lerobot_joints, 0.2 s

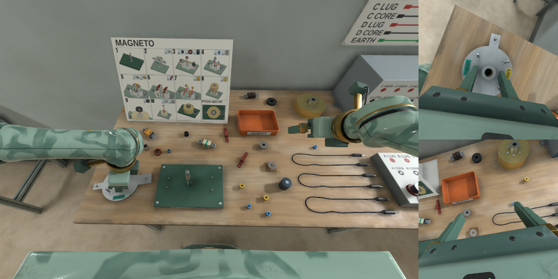R joints 46 72 -51 136 69 -90 -91, 445 -303 148, 57 -1 -82, -1 -100 0, 110. L joints 79 50 -106 122 101 -118 39, 339 285 23, -6 40 -91, 99 17 1, 46. Torso joints 334. Base. Head 0 55. Camera 140 0 539, 57 0 -82, 0 -100 0
{"right_j1.pos": 46.1, "right_j2.pos": 72.3, "right_j3.pos": -51.1, "right_j4.pos": 136.2, "right_j5.pos": 68.9, "right_j6.pos": -89.6, "right_j7.pos": -91.3, "right_grip.pos": 100, "left_j1.pos": 78.9, "left_j2.pos": 49.5, "left_j3.pos": -106.4, "left_j4.pos": 122.3, "left_j5.pos": 101.4, "left_j6.pos": -118.0, "left_j7.pos": 38.8, "left_grip.pos": 42, "t1.pos": 333.7, "forward.pos": 0.0, "left.pos": 0.0, "turn_left.pos": 0.0, "pan.pos": 0.0, "tilt.pos": 55.1}

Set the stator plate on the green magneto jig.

{"right_j1.pos": 46.1, "right_j2.pos": 72.3, "right_j3.pos": -51.1, "right_j4.pos": 136.2, "right_j5.pos": 68.9, "right_j6.pos": -89.6, "right_j7.pos": -91.3, "right_grip.pos": 100, "left_j1.pos": 78.8, "left_j2.pos": 49.6, "left_j3.pos": -106.3, "left_j4.pos": 122.3, "left_j5.pos": 101.2, "left_j6.pos": -117.9, "left_j7.pos": 38.7, "left_grip.pos": 42, "t1.pos": 333.7, "forward.pos": 0.0, "left.pos": 0.0, "turn_left.pos": 0.0, "pan.pos": 0.1, "tilt.pos": 55.1}
